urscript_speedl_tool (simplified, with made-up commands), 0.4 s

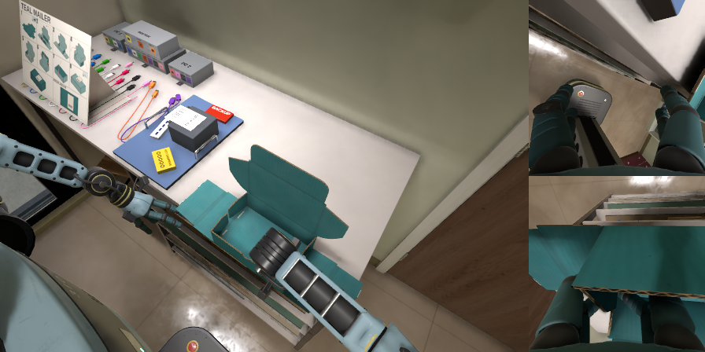R 96 699 250, 29 93 21, -79 10 60, 0, tips 18 -8 129, 19 4 127, -19 3 129, -19 -10 130. L -271 765 402, 55 83 -7, 82 -56 -10, 112, tips 18 65 131, 19 -66 131, -19 -66 131, -19 66 131. Base. Camera 1591, 3 80 61, 100 -3 0

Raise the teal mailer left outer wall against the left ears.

right: speedl(in_tool([0.000, 0.000, 0.000, 0.00, 0.00, 0.00]), a=5)
right: rq_move(255)
right: set_thumb([0.000, 0.000, 0.000])
right: set_index([0.000, 0.000, 0.000])
right: set_middle([0.000, 0.000, 0.000])
right: set_ring([0.000, 0.000, 0.000])
left: speedl(in_tool([0.026, 0.066, -0.045, -0.12, -0.18, 0.25]), a=5)
left: rq_move(76)
left: set_thumb([0.000, -0.040, -0.004])
left: set_index([0.000, 0.036, -0.001])
left: set_middle([0.000, 0.036, -0.001])
left: set_ring([0.000, -0.034, -0.001])
set_base([0.000, 0.000, 0.000])
